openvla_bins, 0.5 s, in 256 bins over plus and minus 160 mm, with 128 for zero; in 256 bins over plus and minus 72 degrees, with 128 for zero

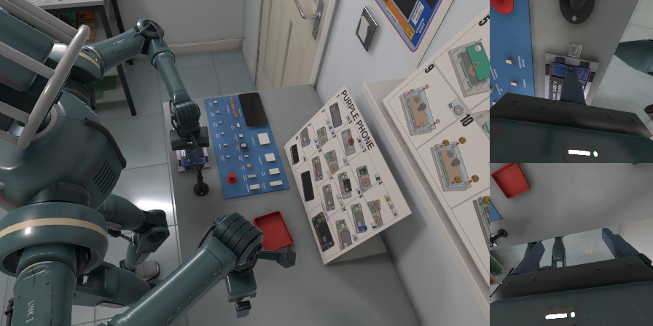R -19 230 719, -4 57 82, 22 81 -55, 110. L -169 -20 1182, -5 56 83, -98 11 -13, 0. Base. Camera 1004, 4 -57 -82

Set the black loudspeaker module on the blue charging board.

128 128 128 128 128 128 255 176 103 124 126 159 174 41 128 128 128
